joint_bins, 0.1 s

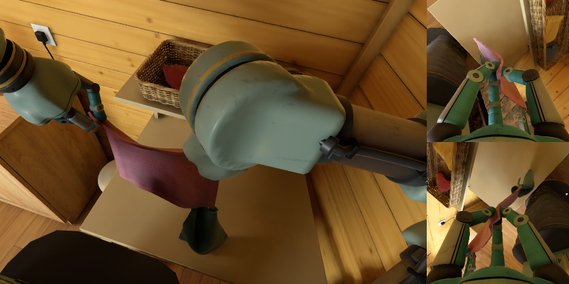R joints 124 41 -72 133 149 -116 -44, 355 -128 531, 41 15 -90, -91 4 -41, 0, tips 0 -12 146, 5 3 149, -4 1 148. L joints 112 32 -58 131 153 -127 -31, 355 88 530, 38 -22 -90, 92 4 38, 4, tips 0 9 144, 11 3 150, 8 -6 144. Torso joints 422. Base. Camera 118 -174 874, 60 13 -79, 29 -95 7

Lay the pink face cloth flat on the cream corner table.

124 128 127 133 122 130 130 103 128 128 128 128 128 128 128 128 128 124 128 127 132 123 129 129 100 128 128 128 128 128 128 128 128 128 128 128 128 128
